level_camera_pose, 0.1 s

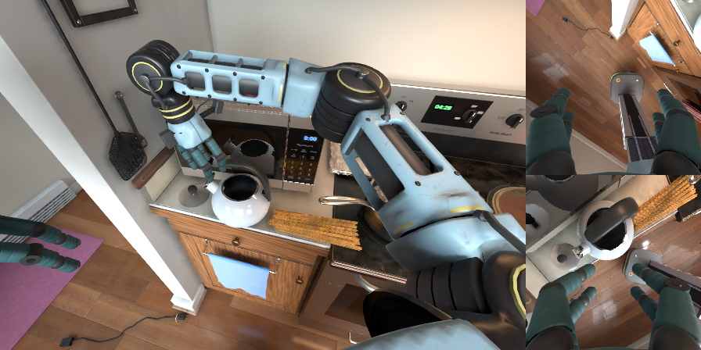R -129 336 377, 18 98 4, 70 -10 -71, 48, tips 19 -31 131, 19 33 131, -19 33 131, -19 -33 131. L -321 282 105, 0 100 1, 87 0 50, 112, tips 19 66 131, 19 -66 131, -19 -66 131, -19 66 131. Camera 578, 0 70 72, 100 0 0
R468584344518598504570490429048t500500500i500500500m500500500r500500500 L420570276500600501587500550112t500500500i500500500m500500500r500500500

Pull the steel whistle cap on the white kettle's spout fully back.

R457590354527595516575490435042t500501500i500499500m500499500r500501500 L420571274500600500587500550112
